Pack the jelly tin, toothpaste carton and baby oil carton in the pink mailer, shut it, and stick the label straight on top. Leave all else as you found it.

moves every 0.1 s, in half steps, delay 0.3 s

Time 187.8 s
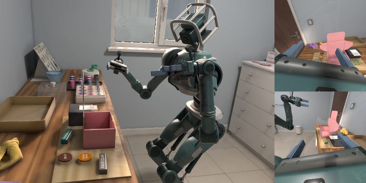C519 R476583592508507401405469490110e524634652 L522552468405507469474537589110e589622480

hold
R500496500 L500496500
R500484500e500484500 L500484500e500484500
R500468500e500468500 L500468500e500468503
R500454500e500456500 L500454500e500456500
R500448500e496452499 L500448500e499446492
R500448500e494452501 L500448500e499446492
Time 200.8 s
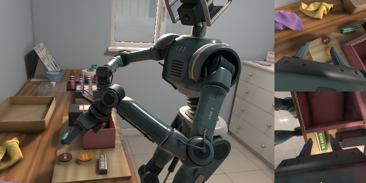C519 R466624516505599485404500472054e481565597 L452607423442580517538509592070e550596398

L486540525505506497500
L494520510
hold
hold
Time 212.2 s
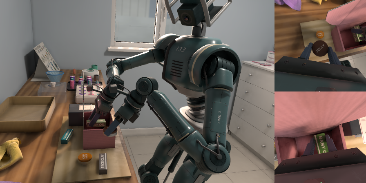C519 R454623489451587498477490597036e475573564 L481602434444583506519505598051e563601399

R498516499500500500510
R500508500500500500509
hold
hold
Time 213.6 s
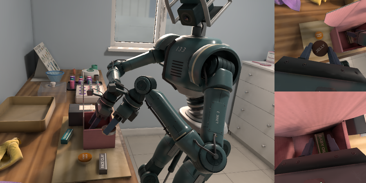C519 R454624489451587497477490597045e475574565 L479601437445583507517503598051e560601399

R505454562500484497500e493442579 L454508584495474493500e388458541
R482476585498476496500e508452616 L458514585492472491500e390454553
R469490600500472494500e531472638 L466518585489470488500e394448564
R464492603498472493500e551486639 L472518579488472490500e406444569
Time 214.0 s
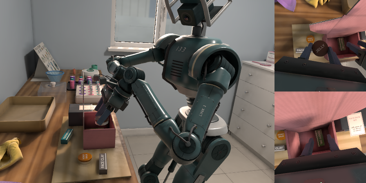C519 R461608493451587496475490596045e473566568 L469599451447585503504500600051e539593402

R462494602498472496500e564482631 L480514560489480491500e430452556
R458496598498470496500 L487508539494486495500e456464539
R448498585498472496500 L494504519e479480519
R434500567498472493500 L499502507
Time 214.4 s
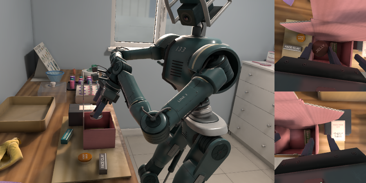C519 R456604512456589486457493590045e478559594 L462603468455588485484508598051e518583414

R418506546498474493500
R404508528498474493500
R403508506498474493500
R408506484497472492500
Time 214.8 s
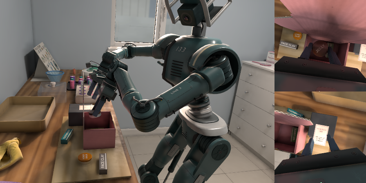C519 R446604529463590476440496580045e490554613 L460604474458588480478511597051e512578419

R420504455497468492500
R433502431496466489500
R453504414496464489500
R471510409498462490500
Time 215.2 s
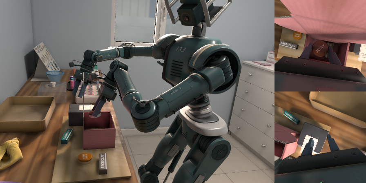C519 R426605532474591468426502567045e486555608 L460604474458588480478511597051e512578419

R496524410498462493500
R518534415500462494500
R537546421501460496500
R548550423503460497500
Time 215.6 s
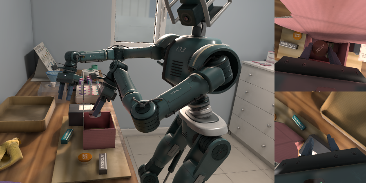C519 R415606516491592461412510545045e475557588 L460604474458588480478511597051e512578419

R553552427503462497500
R550546433503464497500
R536536449503472497500
R523522467501484498500
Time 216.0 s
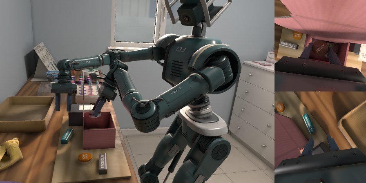C519 R421615498506592461403514519045e472561572 L460604474458588480478511597051e512578419

R510510485500492500500
R504504495
hold
hold
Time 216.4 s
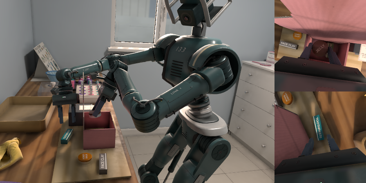C519 R429623487515592465401516499045e472565561 L460604474458588480478511597051e512578419

R501502496500498500500 L498514499498500499490e498492496
R503506487500496500500 L498530496e499484489
R506512478500492500500 L497550495498500499500e499482483
R505516476500492500500 L495564493498500499500e499482483
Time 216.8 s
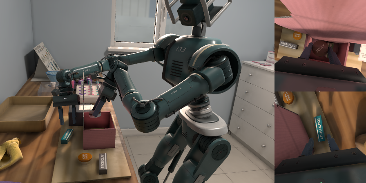C519 R429623486515592465401515497045e472565560 L460604474458588480478511597051e512578419

R504522483 L497570495e499488489
R504524490500498500500 L497566497e504504498
R504526495 L498562499
R502524494 L498556499
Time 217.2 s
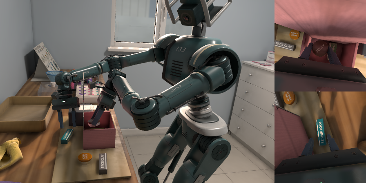C519 R430626482517592465402516493045e472566556 L459615472459588479478513597051e511575416

R501522496 L497546497
R503516497 L497538500
R501510498 L497526500
R500506500 L500516500
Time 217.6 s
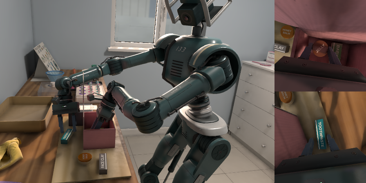C519 R431631481517592466402516492045e473568553 L458628472459589479478513597051e513577416

L500506500
hold
hold
R500500500500500500478 L500502500498500499510
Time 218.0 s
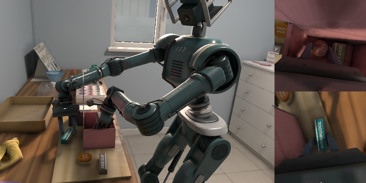C519 R431633481517592466402516492045e474569552 L458632472458588479478513597051e514580417

hold
hold
L500500500
hold
hold
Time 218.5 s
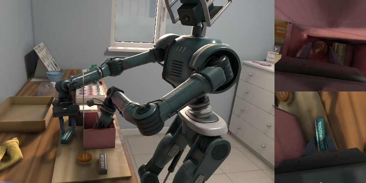C519 R431633481517592465402516492032e474569552 L458633472458588478478513597060e514580417

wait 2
R498486499 L500490500
R495470503500502500500 L503480500
R484444518498508499500 L507460501
R473428535497514497500 L511444502
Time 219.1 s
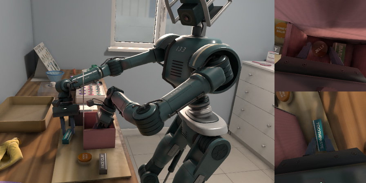C519 R431633481517592466402516492029e474569552 L458633472459588478478513597061e514580417

R461416548496520499500 L519430506e484460491
R460414553496522499500 L529422509500500500495e479448490
R464418556497524497500 L536418510500504500500e478436489
R473428562498524499500 L536422507500508500495e483434483
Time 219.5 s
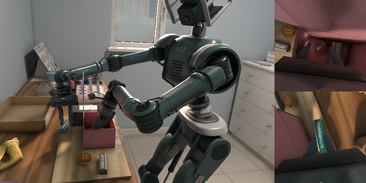C519 R427621485515592463401516499028e472565557 L460623472458588479478513597061e513577416

R487444570503526500500 L523436498502518501500
R499456578506526500500 L509452489503528500495
R512472584508526499500 L499462480504534501500
R525484590511526499500 L494464476504538501495
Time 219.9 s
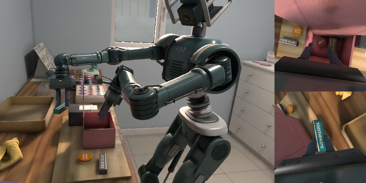C519 R421605498509591459403517516028e471558569 L467607474457588481482512598051e509565413

R538496596514528499500 L494468476504540501500
R546502600516528500500 L494466479506540502495e540490450
R550506598517528499500 L496468478506538502500e541494456
R551506594517526499500 L496468478506538502495
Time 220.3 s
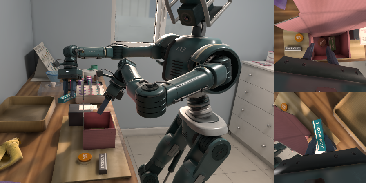C519 R424599516502593464408515536028e474554587 L466598470453588495507510599041e513559404

R558506577514526499500 L494468476505538504500
R568506553511524502500 L494466476505538504497
R578506525509522502500 L497468476504538501500
R585506499504522501500 L497468476504538501500
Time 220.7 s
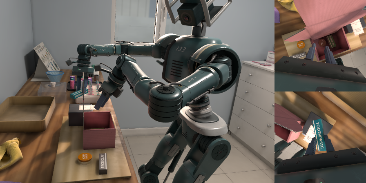C519 R435600536495597476417510555028e483552605 L465592466452587512534506594031e522556394

R587506472502522501500e512496513 L494470474503540500500
R583506453499522504500e497498497 L492472467502540501500
R569504435498522506500 L485478456498538499500
R553504424498526506500 L480486446495538496500
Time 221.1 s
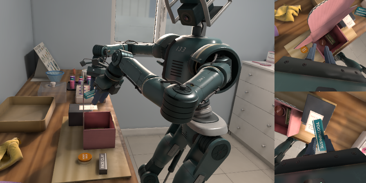C519 R452602540490598482427505569028e492551615 L465585461457586527559504581028e530554387

R535504411498530506500 L476494448497538495500
R520502401498534509500 L477502453500536497500
R508500393496536510500 L479510463506536500500
R503500392496536510500 L482514472508534499500
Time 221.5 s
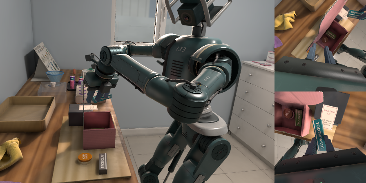C519 R465603526482597483440503580028e488552611 L462580451468587537579503561028e534552383

R504500395496536510500e455508374 L489512482507526501500
R503500402498532511500 L492508491504516501500
R502500428498524509500
R501500453499516504500 L498502499500502500500
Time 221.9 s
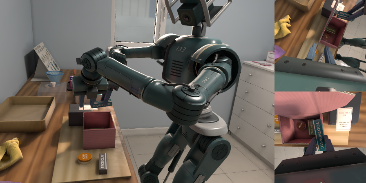C519 R467603504472595488462501592028e475556588 L458582444479586547591500541028e534553384

R500500479499508502500
hold
hold
hold
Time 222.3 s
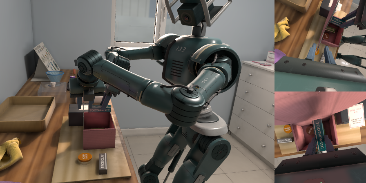C519 R467603490465594492477500597028e470557569 L457583443481585550593500536028e533554385

R499506502500500500490
R497516500
R494534500
R492546501
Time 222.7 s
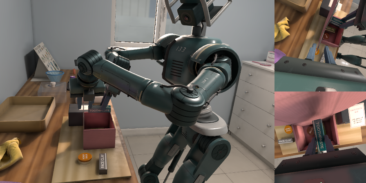C519 R467603490465593492477500597028e470557568 L457583443481585549593500536028e533554385

R490556499
R490556499
R493554499
R493548499
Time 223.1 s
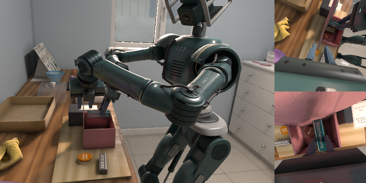C519 R465611490465593492478500597028e471560568 L457583443481585549593500536028e533554385

R494540500
R496532499
R497524500
R498516499500500500510
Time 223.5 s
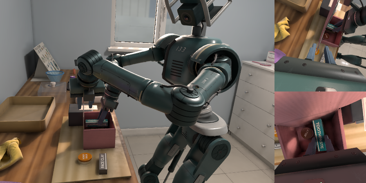C519 R464622490465593492478500597028e473566568 L457583443481585549593500536028e533554385

hold
hold
hold
hold
